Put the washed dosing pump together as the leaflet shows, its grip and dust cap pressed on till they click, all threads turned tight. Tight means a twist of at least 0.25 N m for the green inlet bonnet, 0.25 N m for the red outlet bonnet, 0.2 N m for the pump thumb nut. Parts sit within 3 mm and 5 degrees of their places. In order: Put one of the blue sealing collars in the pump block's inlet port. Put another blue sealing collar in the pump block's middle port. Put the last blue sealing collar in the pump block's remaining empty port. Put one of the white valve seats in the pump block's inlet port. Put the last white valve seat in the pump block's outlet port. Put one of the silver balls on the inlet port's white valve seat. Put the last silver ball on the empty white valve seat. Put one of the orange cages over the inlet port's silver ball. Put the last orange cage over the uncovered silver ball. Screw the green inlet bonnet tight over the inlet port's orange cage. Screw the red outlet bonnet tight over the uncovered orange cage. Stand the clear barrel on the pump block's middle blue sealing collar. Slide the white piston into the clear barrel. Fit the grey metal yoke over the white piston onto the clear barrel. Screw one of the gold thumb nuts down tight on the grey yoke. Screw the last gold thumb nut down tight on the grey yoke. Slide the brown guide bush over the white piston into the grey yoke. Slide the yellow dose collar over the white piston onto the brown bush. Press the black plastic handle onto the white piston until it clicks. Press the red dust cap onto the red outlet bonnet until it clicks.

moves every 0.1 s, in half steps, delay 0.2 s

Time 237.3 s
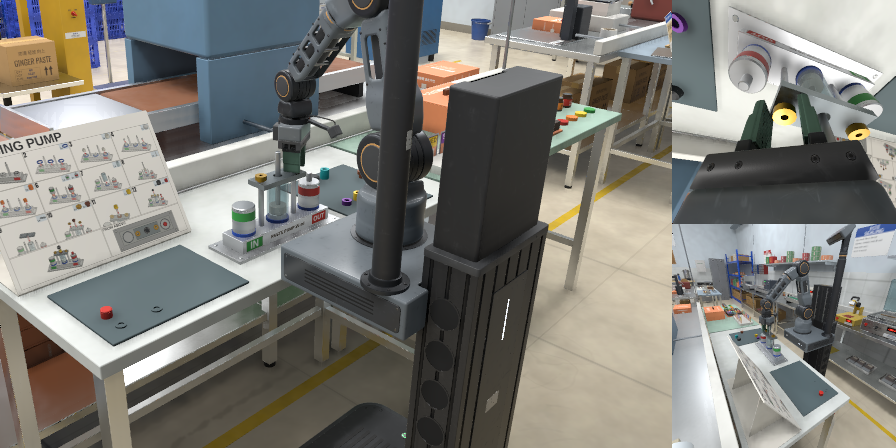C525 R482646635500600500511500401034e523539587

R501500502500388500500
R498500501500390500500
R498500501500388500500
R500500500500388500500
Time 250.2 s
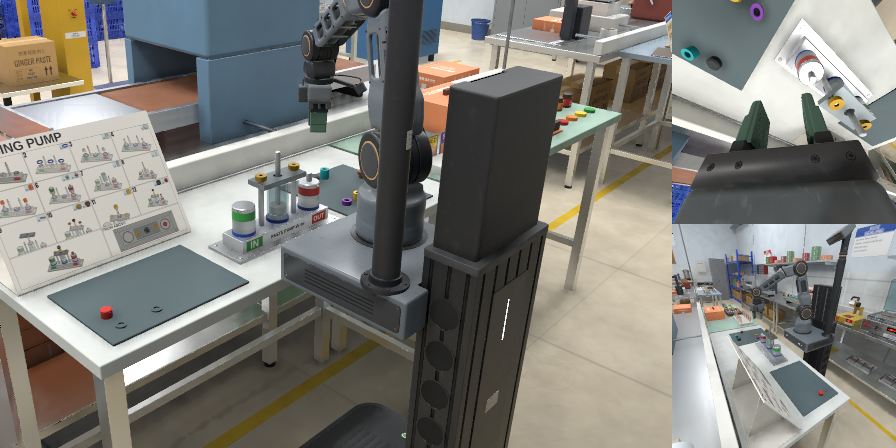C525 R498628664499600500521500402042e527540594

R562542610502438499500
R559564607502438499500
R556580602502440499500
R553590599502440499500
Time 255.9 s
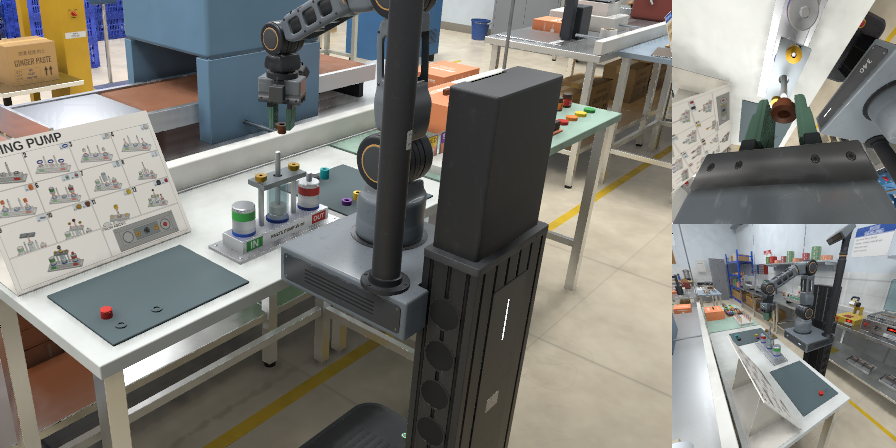C525 R474622627499600500598501479027e532537576

hold
hold
hold
hold
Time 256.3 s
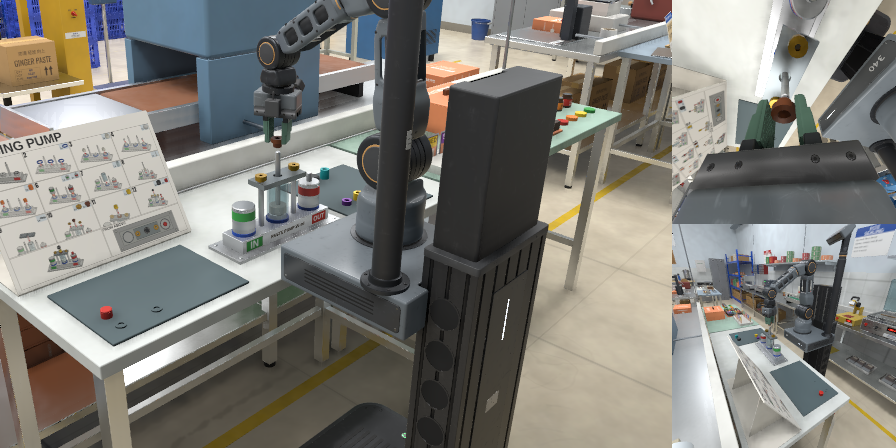C525 R473626625499600500598501479027e532537577

R500504500
R500508500499498498500
R500510500
R500512500
R500516500
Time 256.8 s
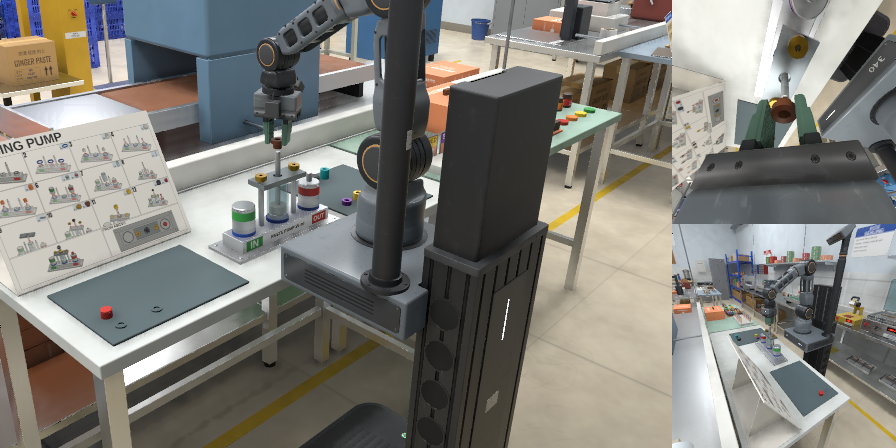C525 R473628626499600499598501480027e531537578

R500520500
R500530500
R500540500
R500546500
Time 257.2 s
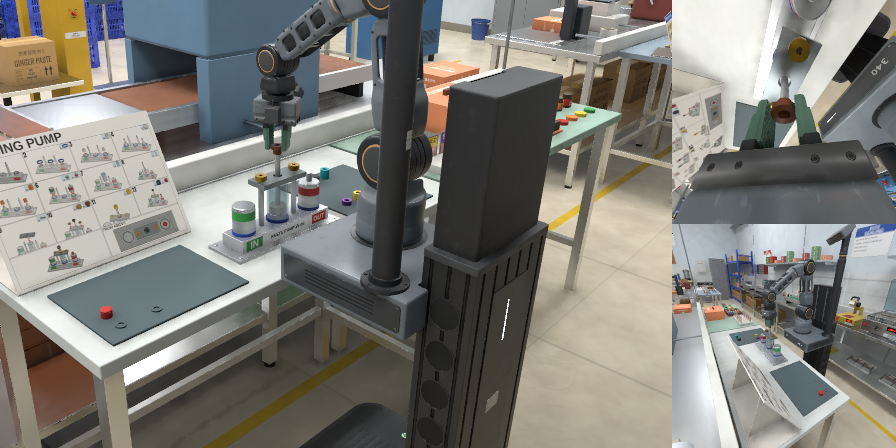C525 R473633625499600499598500480027e529538580

R500548500
R500540500
R500530500
R502522499
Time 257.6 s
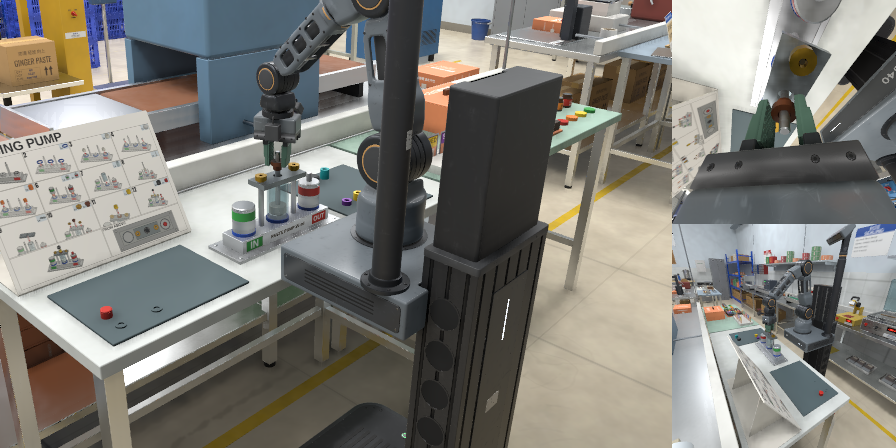C525 R473642626499600499598500480027e524539584

R500522500
R500520500
R500522500
R500522500
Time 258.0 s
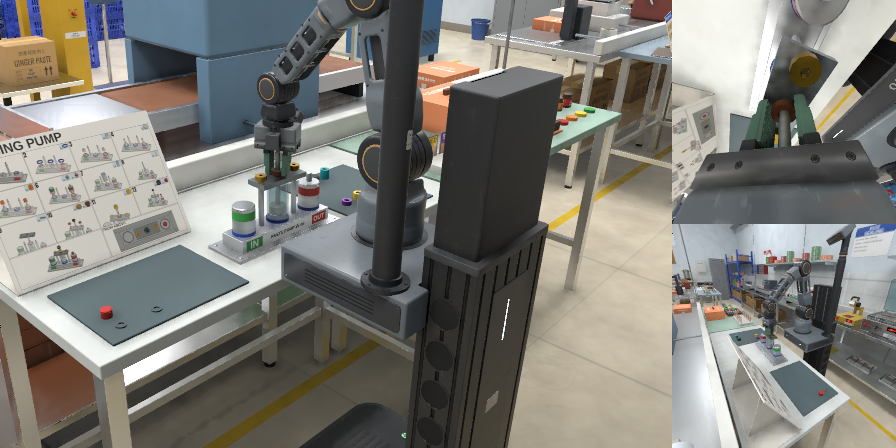C525 R473646626499600500598501480027e521539585

R500522500
R500524500
hold
hold
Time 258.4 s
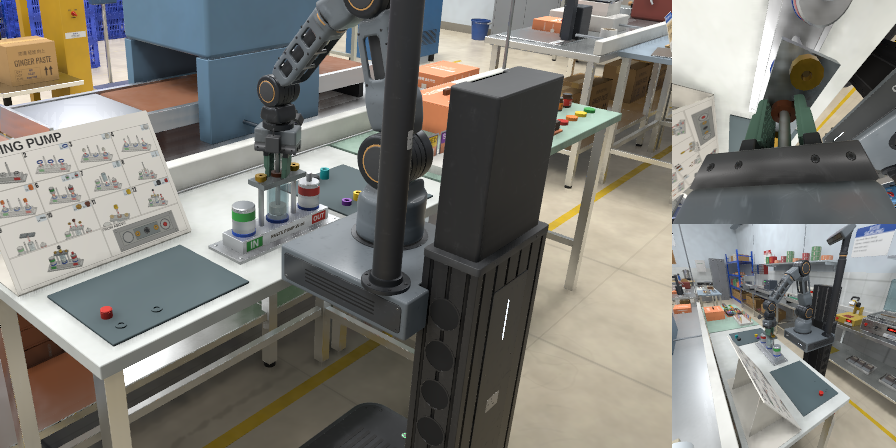C525 R473647626499600500598501480027e521539586

R500516500
R500512500
R500506500
R500500500498500501510
hold
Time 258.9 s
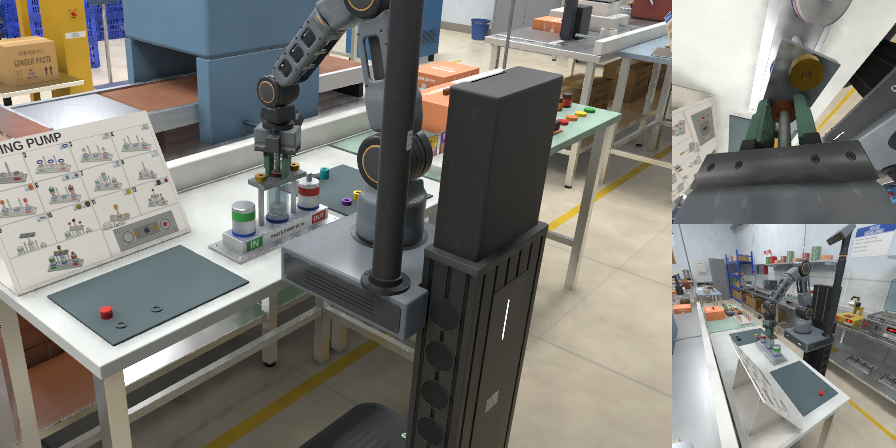C525 R473647626499600500598501480027e521539586

hold
R500498500
hold
R500500500
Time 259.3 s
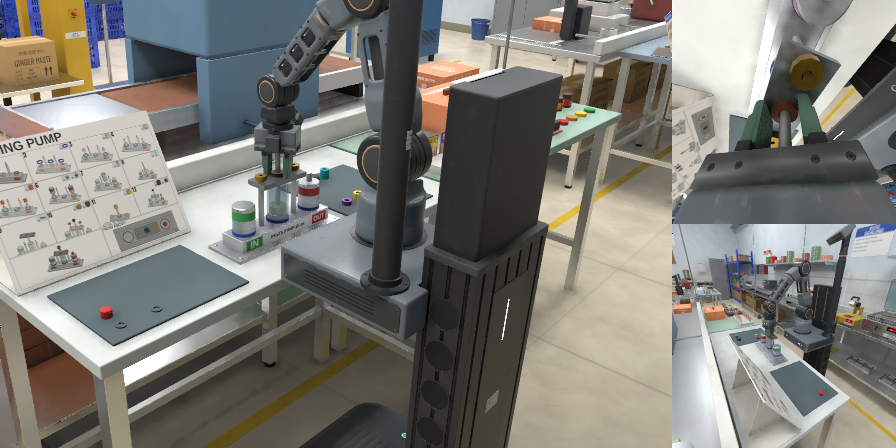C525 R473647626499600500598501480037e521539586

hold
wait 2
R500482500
R500462500
R500432500
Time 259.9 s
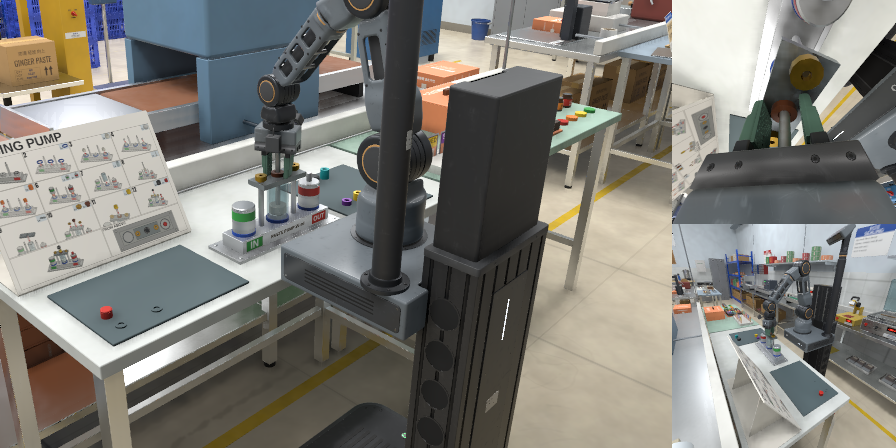C525 R473646626499600499598501480037e522539585

R498408501
R503402503
R509408508500502500500
R524436527499506498500
